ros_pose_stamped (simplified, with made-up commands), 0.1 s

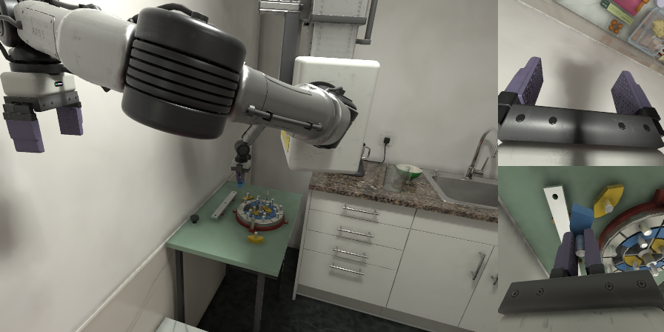R 238 -589 951, 0 -1 -100, -98 19 0, 13. L 525 358 1427, 0 0 -100, 0 100 0, 94. Base. Camera 183 814 1572, 1 -93 -36, -100 -3 6
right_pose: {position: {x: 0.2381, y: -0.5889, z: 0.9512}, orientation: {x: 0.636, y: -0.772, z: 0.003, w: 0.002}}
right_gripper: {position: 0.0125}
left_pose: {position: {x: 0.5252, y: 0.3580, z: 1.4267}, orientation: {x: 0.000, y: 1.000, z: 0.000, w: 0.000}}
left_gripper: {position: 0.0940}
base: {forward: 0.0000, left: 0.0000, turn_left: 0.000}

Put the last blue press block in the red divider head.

right_pose: {position: {x: 0.2188, y: -0.5290, z: 0.9652}, orientation: {x: 0.622, y: -0.783, z: 0.003, w: 0.002}}
right_gripper: {position: 0.0000}
left_pose: {position: {x: 0.5255, y: 0.3580, z: 1.4268}, orientation: {x: 0.000, y: 1.000, z: 0.000, w: 0.000}}
